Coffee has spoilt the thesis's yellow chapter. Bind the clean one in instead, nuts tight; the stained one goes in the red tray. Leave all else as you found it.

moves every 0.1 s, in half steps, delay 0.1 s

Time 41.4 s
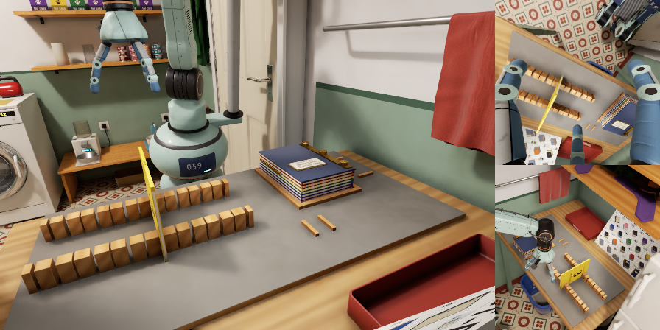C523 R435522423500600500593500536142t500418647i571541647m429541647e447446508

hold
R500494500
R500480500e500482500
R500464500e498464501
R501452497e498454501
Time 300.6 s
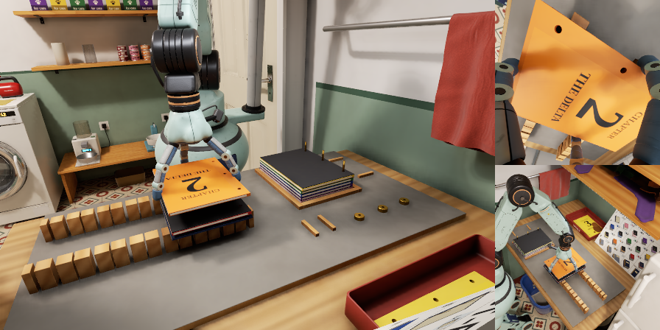C523 R470567389499600501540501408142t500413643i580544640m419544640e472437443

hold
R516498513
R538498526
R561498540
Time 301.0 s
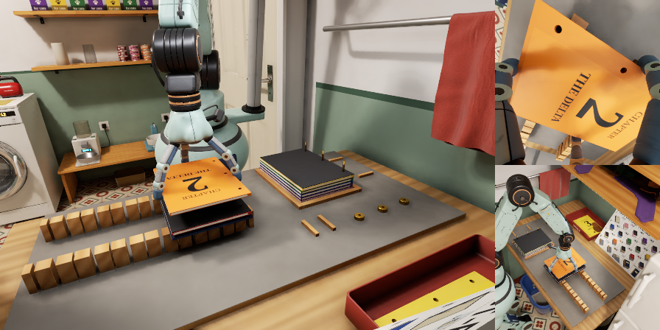C523 R472567390499600501540501408142t500413643i580544640m419544640e472436444

R576500552
R587500558
R591498561
R591498561i479493508m522493508
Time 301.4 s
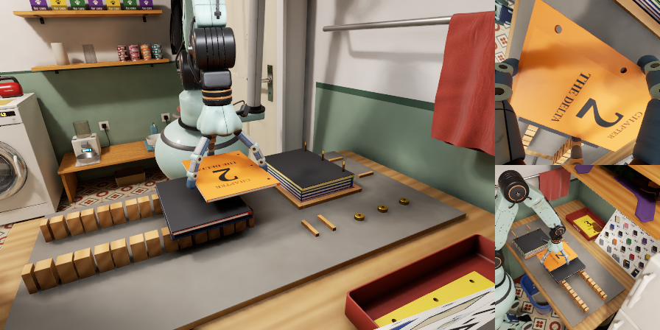C523 R487567400499600501540501408142t500413643i580544640m419544640e477434450

R589500562
R588500560
R591500561
R591498561
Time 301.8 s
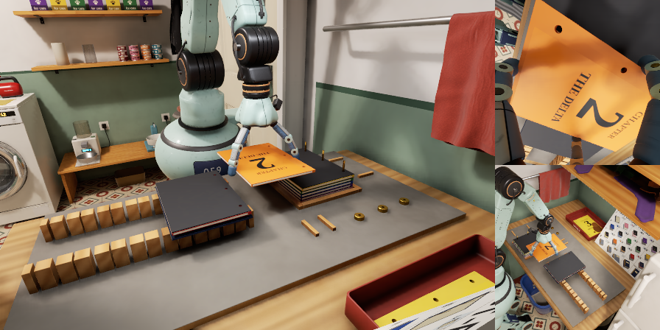C523 R507567413498600501540501408142t500414643i580544640m420544640e481433455

R590498559
R580500555503498497500
R563502544
R543508528
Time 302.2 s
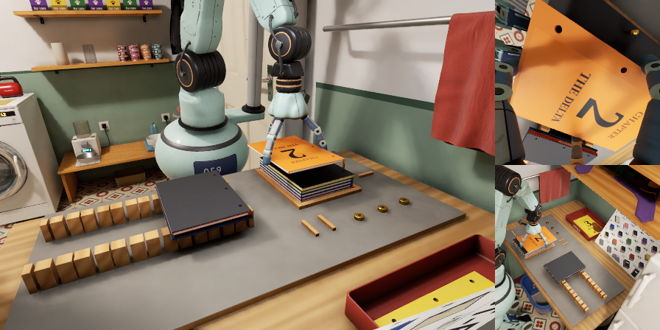C523 R526567425499600501540501409142t500414643i580544640m420544640e487434457

R526514516
R511510506
hold
hold
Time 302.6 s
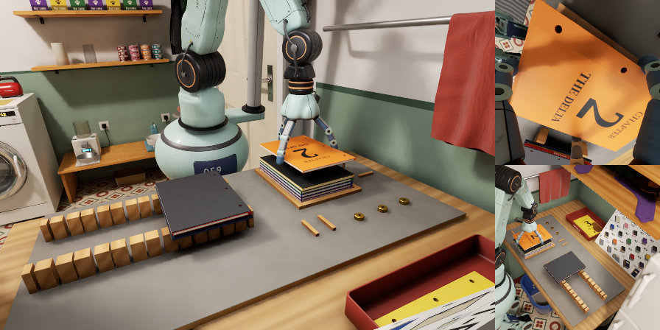C523 R532569429499600502541502409142t500414643i580544640m420544640e491435456

Ri478494508m522494508
R500504500
R500508500
R500510500
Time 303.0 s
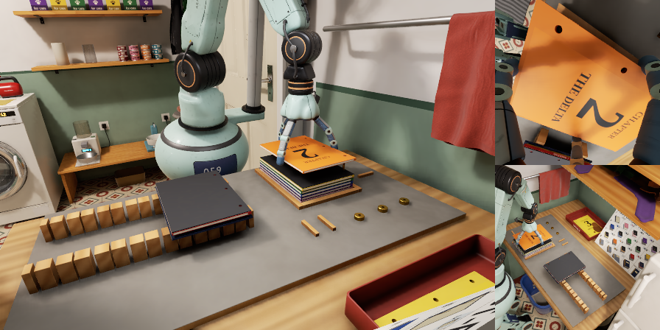C523 R532569429500600502541502409142t500414643i580544640m420545640e491435456

R500510500
R498510501
R498510501
R500510500
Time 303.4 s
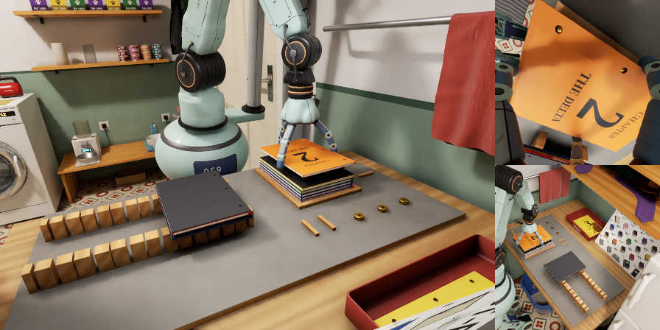C523 R532572429500600502541502409142t500414643i580545640m420545640e493436454

R500510500
R500510500
R500510500
R500510500
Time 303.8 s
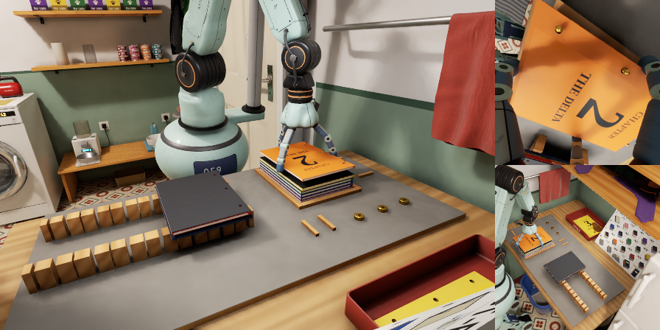C523 R532574429500600502541502409142t500414643i580545640m420545640e494437453

R500510500
R500510500
R500508500
R500504500
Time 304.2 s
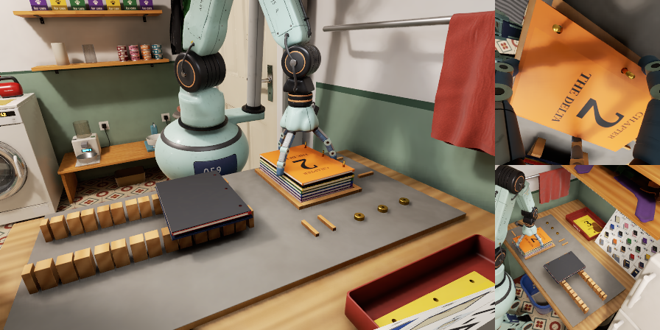C523 R532576429500600502541502409142t500414643i580545640m420545640e496438452

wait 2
R500500500t500507503i484495507m516494507
Rt500502501i495499503m505498503
Rt500499499i501501499m499501499
Rt500497498i502501498m497502498
Rt500495496i504502496m496502496
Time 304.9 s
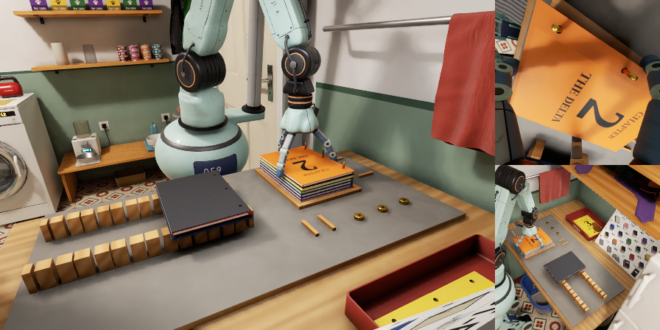C523 R532577429500600502541502409142t500413642i582546639m418546639e496439451

Rt500488492i508505494m492505494
Rt500489493i506505495m495504495
Rt500491495i503503497m497503497
R500498500
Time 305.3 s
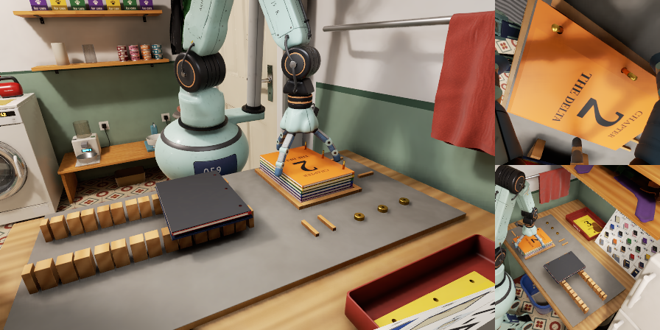C523 R532577429500600502541502409142t500402635i588550634m412550634e496439451

R500482500m500501500
R499462498t500499499i501501499m499501499
R491442493
R477432485
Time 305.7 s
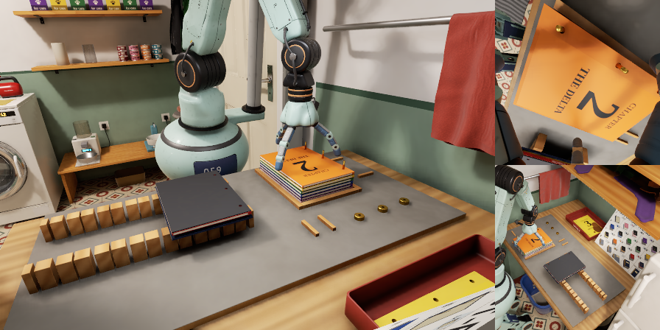C523 R532571429500600502541501409142t500399633i587550634m412550634e493437454

R451450470
R430478452501502502500
R418492444
R418496444
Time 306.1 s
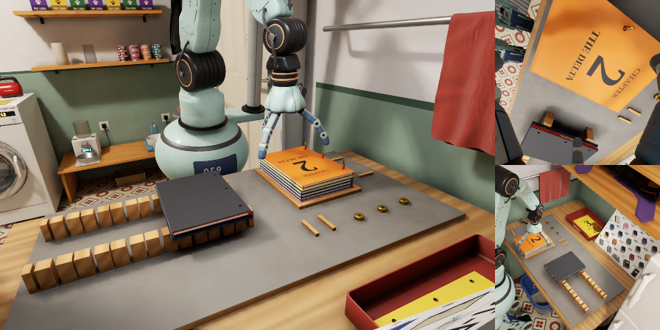C523 R520562421500600502540502408142t500398633i588550634m412550634e483432459

R416498445
R416498445
R415496443
R417496442
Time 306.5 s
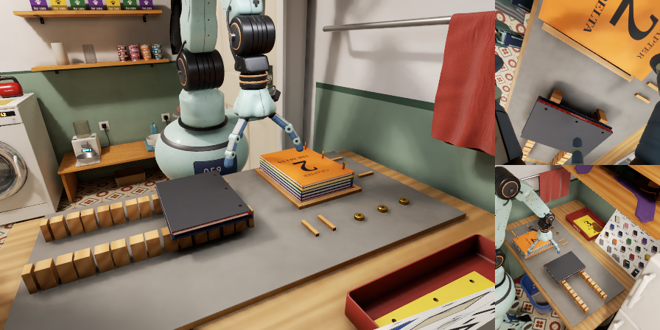C523 R502562410501600502540502408142t500398633i588550634m412550634e478432458

R418498444
R416498445
R419498446
R427498451499502503500
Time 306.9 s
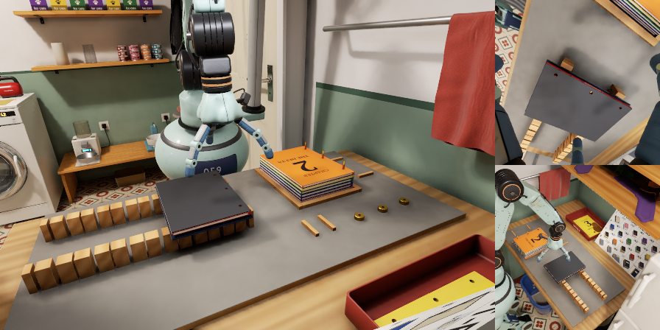C523 R484561398501600502540502408142t500398633i588550634m412550634e475433454

R443498460
R461500472
R480500488
R494500496
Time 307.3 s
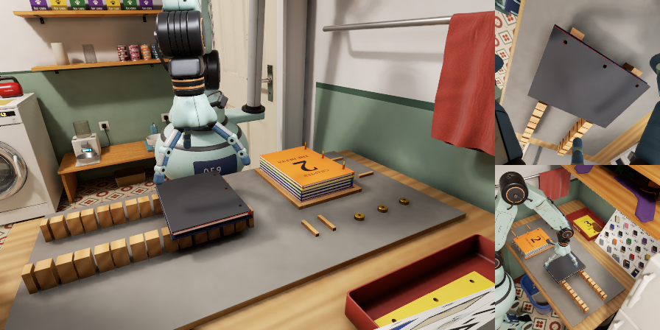C523 R473560391500600502539502408142t500398633i588550634m412550634e472434449

hold
hold
R497518497
R493536494
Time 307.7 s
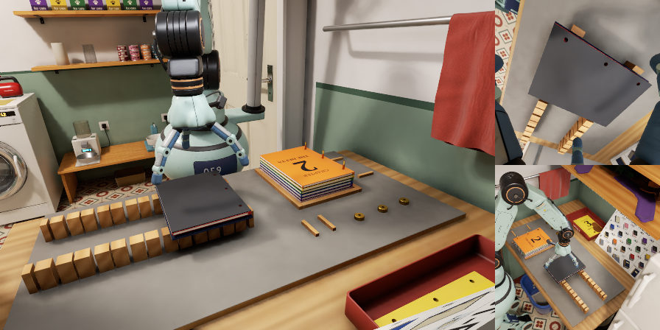C523 R472560391500600502539502408142t500398633i588550634m412550634e472434449

R490546491
R490550491
R493544494
R497534497498498501500
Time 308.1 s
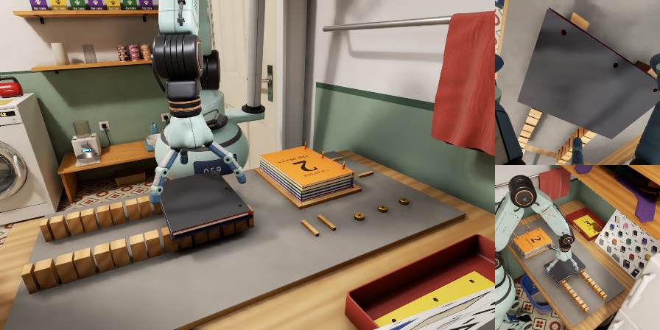C523 R470571389500600502539502408142t500398633i588550634m412550634e472438441

R500526500
R501524502
R500514500
hold
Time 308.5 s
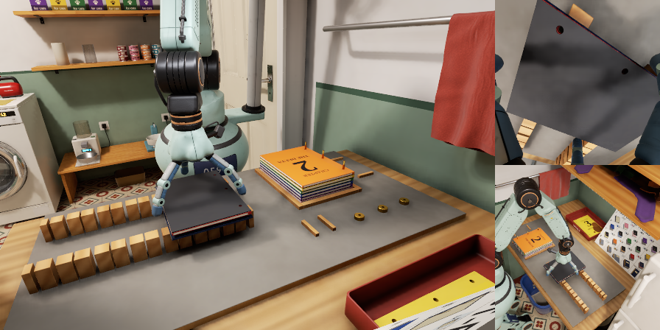C523 R470576389499600502540502408142t500398633i588550634m412550634e472441436

hold
Rt500505504i494497505m506497505
Rt500511509i489494509m511494509
hold
Rt500511508i489494508m508496506
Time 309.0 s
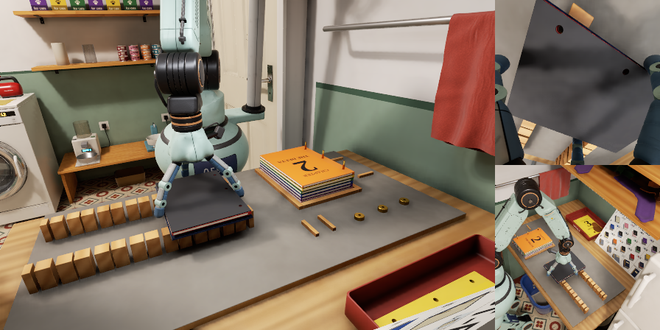C523 R470576389499600501540502408142t500405639i583547639m417547639e472441436

Rt500503502i496499502m504499502
Rt500501500i492497504m508496504
Rt500503500i488494505m513494506
Rt500505502i485493507m515493507
Rt500505502
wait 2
